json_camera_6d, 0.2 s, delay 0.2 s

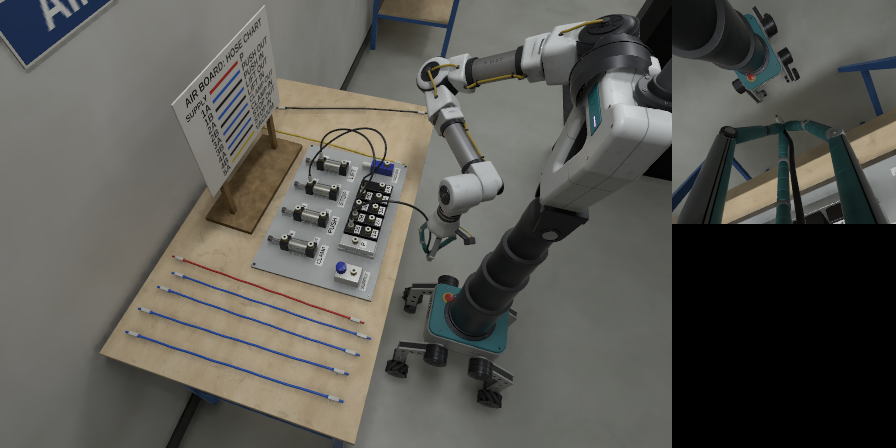R 276 85 1131, -3 54 84, -98 16 -14, 2, tips 0 -6 199, 8 3 200, -7 3 201. Base. Camera 1841, -1 -56 -83
{"arm": {"position": [0.276, 0.085, 1.131], "rotation": [0.208, 0.824, -0.527, -0.978, 0.159, -0.138], "gripper": 0.002, "thumb": [0.000, -0.006, 0.199], "index": [0.008, 0.003, 0.200], "middle": [-0.007, 0.003, 0.201]}, "base": [0.000, 0.000, 0.000]}

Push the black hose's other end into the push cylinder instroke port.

{"arm": {"position": [0.253, -0.033, 1.062], "rotation": [0.402, 0.752, -0.523, -0.904, 0.418, -0.092], "gripper": 0.000, "thumb": [0.000, -0.001, 0.197], "index": [-0.004, -0.002, 0.196], "middle": [0.004, -0.003, 0.196]}, "base": [0.000, 0.000, 0.000]}
